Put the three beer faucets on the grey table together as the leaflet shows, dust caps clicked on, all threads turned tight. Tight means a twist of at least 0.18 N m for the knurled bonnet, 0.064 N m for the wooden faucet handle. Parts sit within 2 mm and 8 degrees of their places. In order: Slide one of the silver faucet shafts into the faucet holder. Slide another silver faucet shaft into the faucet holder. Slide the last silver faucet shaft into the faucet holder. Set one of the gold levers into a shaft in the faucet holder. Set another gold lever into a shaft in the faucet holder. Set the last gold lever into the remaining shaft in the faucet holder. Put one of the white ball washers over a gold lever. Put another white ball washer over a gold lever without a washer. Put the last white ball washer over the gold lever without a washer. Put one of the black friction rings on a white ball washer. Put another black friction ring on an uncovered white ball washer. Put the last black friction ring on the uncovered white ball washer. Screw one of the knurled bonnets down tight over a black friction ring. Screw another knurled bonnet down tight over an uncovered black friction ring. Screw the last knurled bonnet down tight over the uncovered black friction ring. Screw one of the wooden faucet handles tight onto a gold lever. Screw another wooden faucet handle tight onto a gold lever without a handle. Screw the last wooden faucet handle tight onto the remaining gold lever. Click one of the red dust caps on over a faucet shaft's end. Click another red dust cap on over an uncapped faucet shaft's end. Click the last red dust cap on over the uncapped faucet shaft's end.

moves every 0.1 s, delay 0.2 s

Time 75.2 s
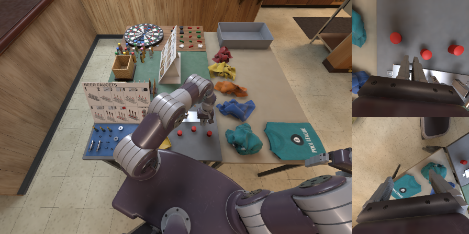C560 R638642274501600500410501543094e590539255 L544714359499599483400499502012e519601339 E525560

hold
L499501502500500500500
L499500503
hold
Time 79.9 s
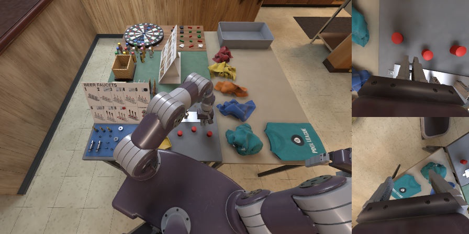C560 R639642273501600500410501543094e590539254 L545714358503599484400503501012e518599337 E525560

L501496503
hold
L500499501
L500499501500500500500
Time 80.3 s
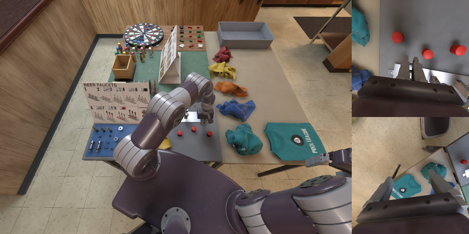C560 R639642273501600500410501543094e590539254 L545713358503599484400503501012e518599337 E525560

L499499501500499500500
L499499502500499500500
L499499502500499500500
L499499502500499500500
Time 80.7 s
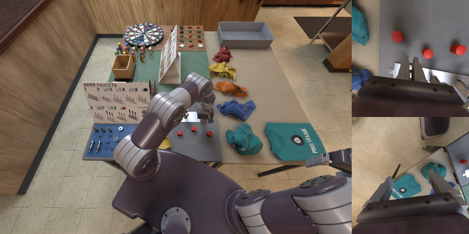C560 R639642273501600500410501543094e590539254 L545713359503599484400503500012e518599337 E525560

L499499503
L498499503500499500500
L498499503
hold
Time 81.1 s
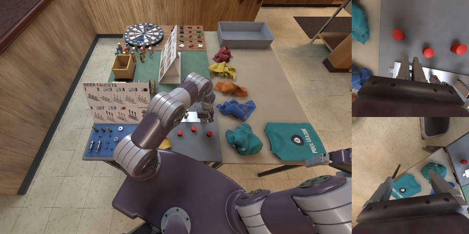C560 R639642273501600500410501543094e590539254 L545713360503599484400503499012e518600338 E525560

L499499501
L499499501500500501500
L499499502
L499500502
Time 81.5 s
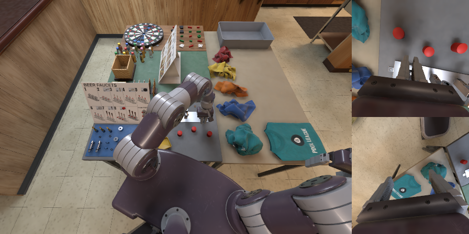C560 R639642273501600500410501543094e590538253 L545713361503599483400502499012e517600338 E525560

L499500502
L499499502
L498499502
L498499502
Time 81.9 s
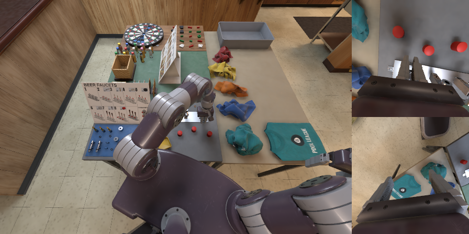C560 R639642273501600500410501543094e590539254 L545713362502599484400501499012e518601339 E525560

L499499501
L499499501
L499499502
L499499503
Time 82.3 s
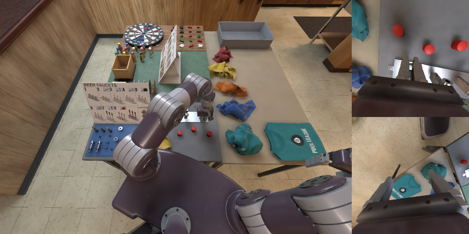C560 R639642273501600500410501543094e590539253 L545713362502599483400501499012e517601339 E525560

hold
L498499502
hold
L498499501
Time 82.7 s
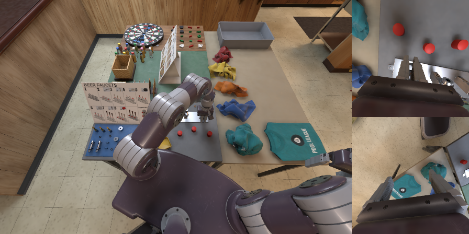C560 R639642273501600500410501543094e590538254 L545713363502599483400501499012e517602339 E525560

L498499501500500501500
L498499502
L499499502
L499499502
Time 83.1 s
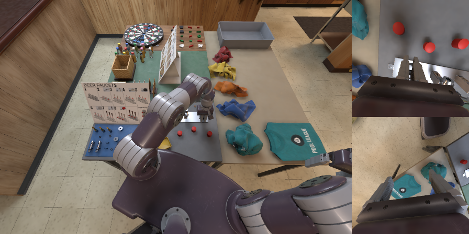C560 R639642273501600500410501543094e590538253 L545713364501599483400501499012e517602340 E525560

L499499503
L499499503
L498499503
L499499504
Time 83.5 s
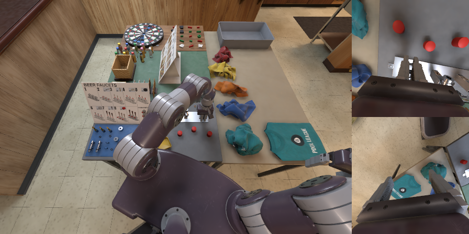C560 R639642273501600500410501543094e590538253 L545713365501599483400501499012e517603340 E525560

hold
L499499505
hold
L499499504
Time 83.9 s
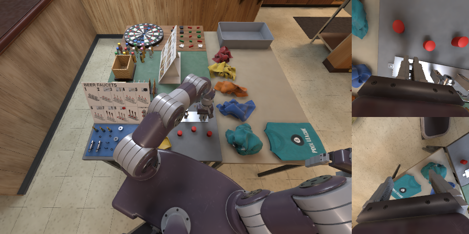C560 R639642273501600500410501543094e590539254 L545713366500598483400500500012e517604341 E525560

hold
L499498504
L499499500500500500500
hold
hold
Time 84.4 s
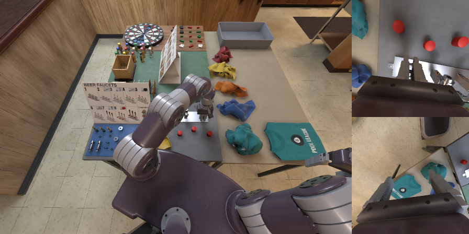C560 R638642273501600500410501543094e590539254 L545713366500598482400500500012e516604341 E525560

hold
hold
L499500501500500500518
hold
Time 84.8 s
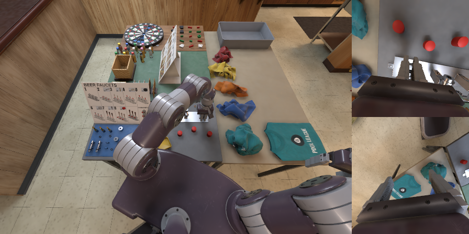C560 R639642273501600500410501543094e590539254 L545713365500598482400500500012e517603340 E525560

hold
hold
hold
hold
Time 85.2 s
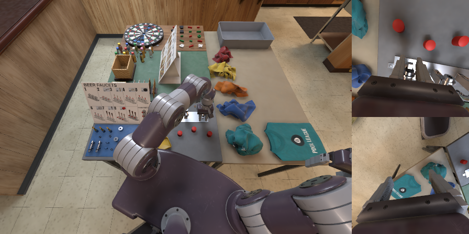C560 R639642273501600500410501543094e590538253 L545713366500598482400500500030e517604340 E525560

L498499499
hold
hold
L499488496
L496477492500500500505
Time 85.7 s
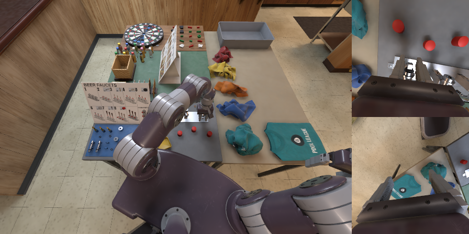C560 R639642273501600500410501543094e590538253 L545713366500598482400500500030e517604340 E525560

L484474487
L469477484
L454482483500500500500
L445488483
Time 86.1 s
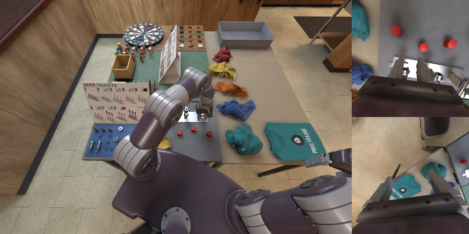C560 R638642273501600500410501543094e590539253 L540705362500598483400500500035e515594339 E525560

L440490483
L440491482
L441491482
L440491482
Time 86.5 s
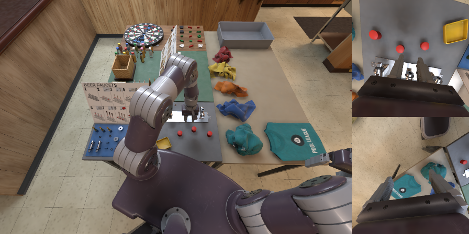C560 R639642273501600500410501543094e590539253 L517699355501599483400501500035e504581339 E525560

L439491481
L439490481
L440491482
L441491482500501502500
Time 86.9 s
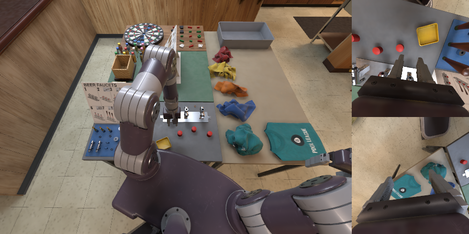C560 R639642273501600500410501543094e590539254 L492695347502599483400502500035e488573339 E525560

L441492482
L440493481
L440495481
L439497481
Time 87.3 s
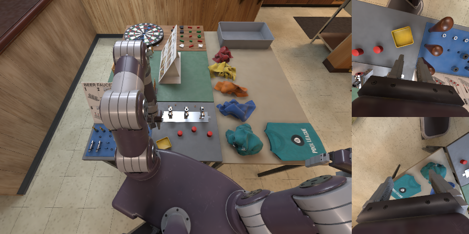C560 R639642273501600500410501543094e590539254 L467692340502599483400502500035e469567337 E525560

L440501482
L441506482
L440510482499501502500
L441514482
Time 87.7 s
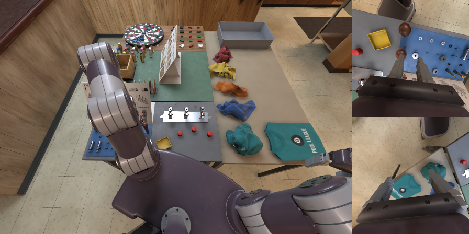C560 R639642273501600500410501543094e591539254 L442692332502599484400502500035e448566332 E525560

L443517483
L442519483
L443520483
L444521483
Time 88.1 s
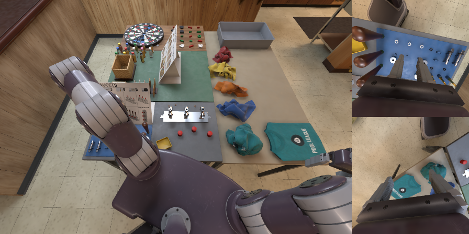C560 R639642273501600500410501543094e591539254 L417699325502599483400502501035e429573325 E525560

L445520483
L447519484
L454517486
L461514488
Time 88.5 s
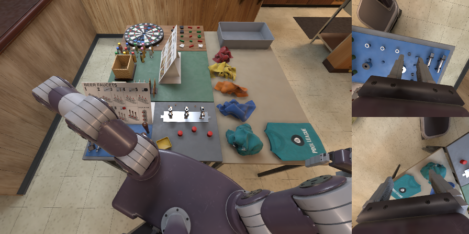C560 R639642273501600500410501543094e591539254 L393708318502599483400502501035e412584318 E525560

L470511490
L478508493499501502500
L486504496
L493501498
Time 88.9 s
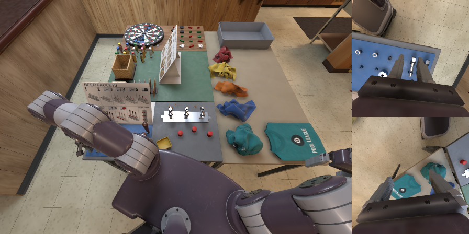C560 R639642273501600500410501543094e591539254 L378715313501598483400502502035e403595311 E525560

L498500499
hold
hold
L500499499
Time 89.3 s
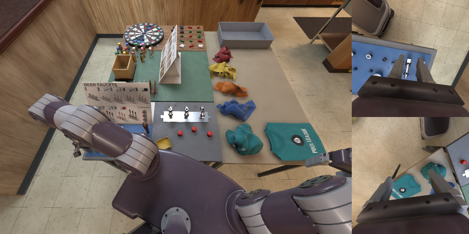C560 R639642273501600500410501543094e591539254 L376715313500598482400501502035e403596311 E525560

hold
hold
L501499500
L502499500
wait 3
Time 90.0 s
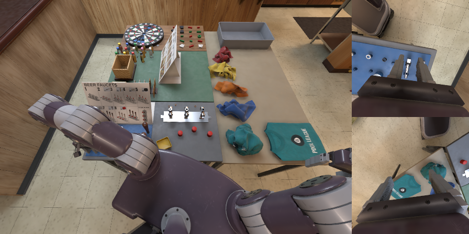C560 R639642273501600500410501543094e591539254 L376715313500598482400500502035e403596311 E525560

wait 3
L501510500500500500493
L501520500
L501524500
L500523500501500501500
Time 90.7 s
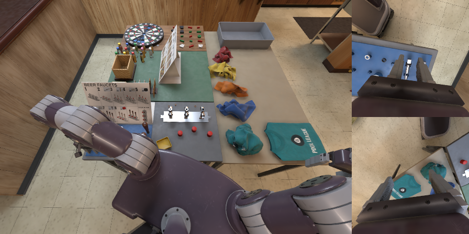C560 R639642273501600500410501543094e591539254 L376719313500598482400501502028e402597311 E525560

L501518500
L501510499
L501504499
hold
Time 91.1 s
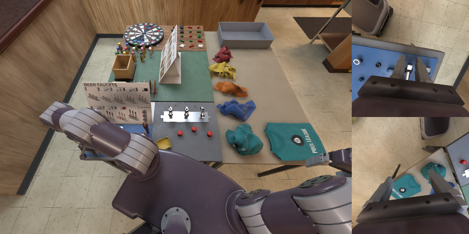C560 R639642273501600500410501543094e591539254 L376728313500599483400500502028e402607311 E525560

hold
L500499500500500500481
hold
hold
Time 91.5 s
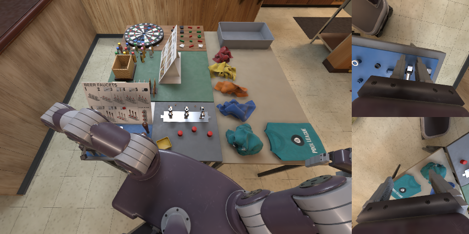C560 R639642273501600500410501543094e591539254 L376728313500599483400500502028e402608312 E525560

hold
hold
L501499499500500500497
L501499499500500500497
L500499500500500500505
L500499500
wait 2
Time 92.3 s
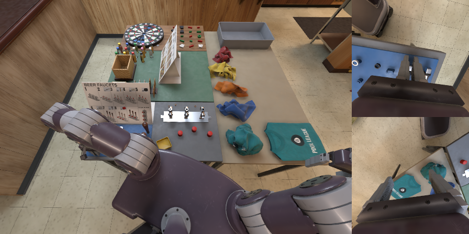C560 R639642273501600500410501543094e591539254 L376728313500599483400500502012e402608312 E525560

L504488500
L509477502
L524473507
L540473512
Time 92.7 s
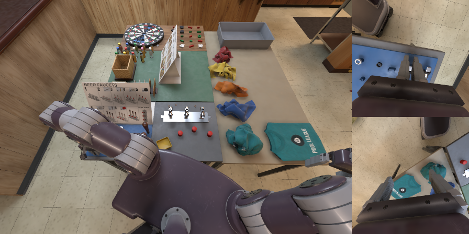C560 R639642273501600500410501543094e591539254 L377725313499599483400500502012e402606312 E525560

L549472516
L554471517
L556470516
L556470516
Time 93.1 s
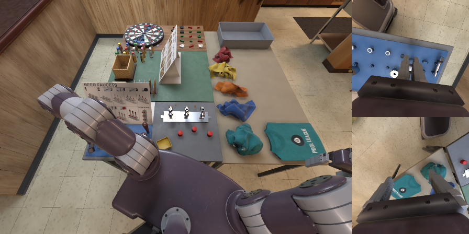C560 R639642273501600500410501543094e591539254 L394713319498598483400499502012e410592317 E525560

L556471516
L557471516
L557473516
L557478516
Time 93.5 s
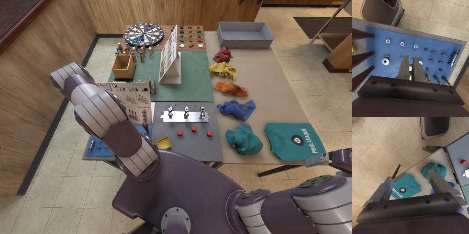C560 R639642273501600500410501543094e591539254 L417700326498598483400498502012e426577324 E525560

L559484516
L561489517
L562494518
L561499518
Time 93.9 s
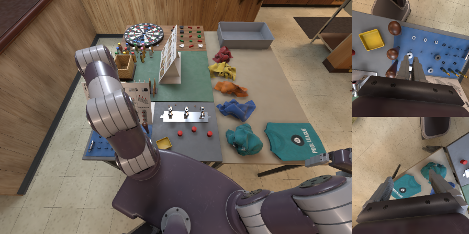C560 R639642273501600500410501543094e591539254 L442692334497598482400498502012e446567330 E525560

L562503518
L561506518
L561507518
L559507517501500497500
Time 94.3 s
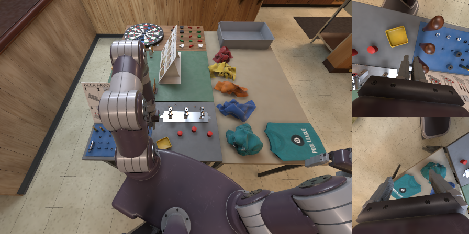C560 R639642273501600500410501543094e590539254 L469692342497598482400497502012e467567336 E525560

L553506515
L546505514
L536504511
L527502508
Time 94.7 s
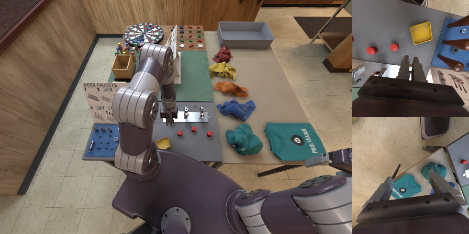C560 R639642273501600500410501543094e590539253 L492695349498598482400498502012e486571339 E525560

L517501505
L509500503
hold
L500500500
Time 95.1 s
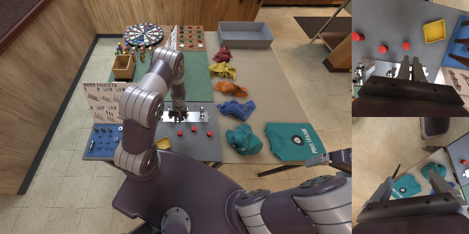C560 R639642273501600500410501543094e590538253 L503696352499598483400499502012e494574339 E525560

hold
L499499500
hold
hold
hold
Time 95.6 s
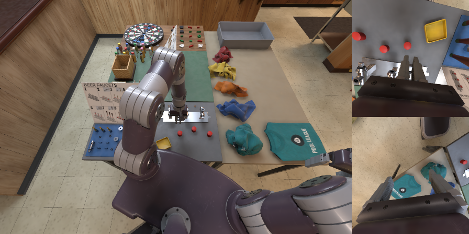C560 R639642273501600500410501543094e590539253 L503696352499598483400500502012e494575339 E525560

L498499499
hold
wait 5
L506508497
L514517494
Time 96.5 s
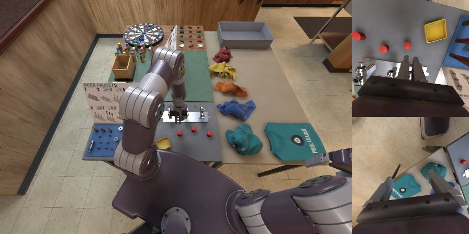C560 R639642273501600500410501543094e590539253 L503696352499598483400500502012e494575339 E525560

L520524491
L524527490
L522525490
L517519493
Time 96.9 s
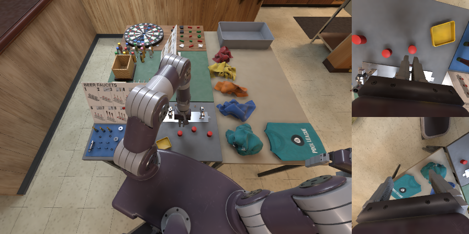C560 R639642273501600500410501543094e590539253 L510705350498598482400499502012e499581340 E525560

L510512498
L505506502
L501502502500500499500
hold
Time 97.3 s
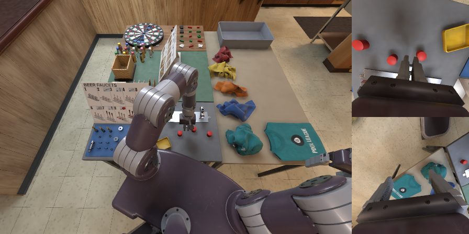C560 R639642273501600500410501543094e590539253 L516713348499598483400499502012e506589339 E525560

L499499500
hold
hold
L499499501
L499499503
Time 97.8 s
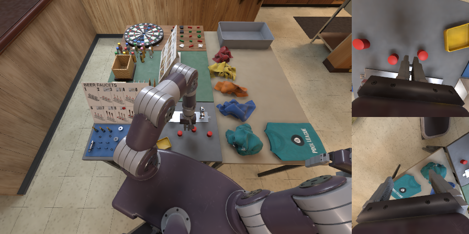C560 R639642273501600500410501543094e590539253 L517713348499598483400500502012e506590339 E525560

L499499505
L499499505
L499499505
L499499505
